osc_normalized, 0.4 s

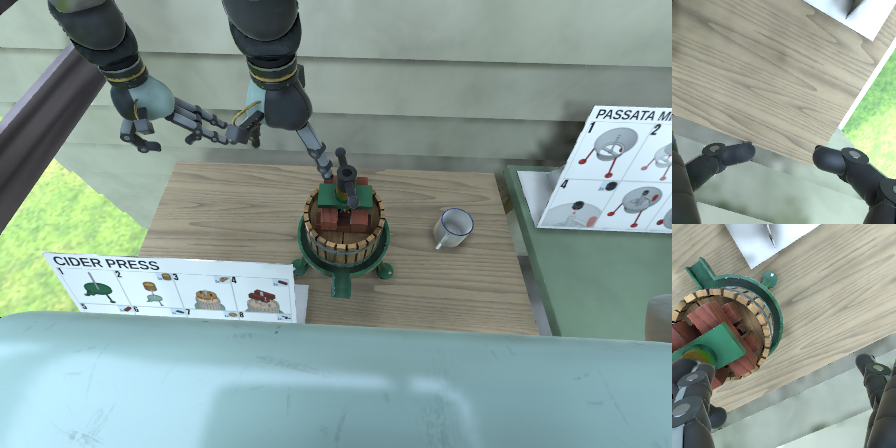R 450 102 328, 0 2 -100, 43 90 2, 126, tips 0 -75 145, 23 101 131, 0 73 146, -23 102 130. L 515 355 269, -3 1 -100, -35 94 2, 46, tips 0 33 129, 23 -101 131, 0 -31 130, -23 -103 129. Base. Camera 120 5 696, 48 2 -88, 5 -100 0

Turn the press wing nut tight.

[0.171, -0.074, -0.005, -0.017, 0.001, 0.038, -1.00, 0.000, 0.000, 0.000, 0.000, 0.000, 0.004, 0.000, 0.000, 0.000, 0.000, 0.000, 0.000, 0.001, 0.003, -0.001, 0.000, 0.000, 0.000, 0.27, 0.000, 0.000, 0.000, 0.000, 0.000, 0.000, 0.000, 0.000, 0.000, 0.000, 0.000, 0.000, 0.000, 0.000, 0.000]
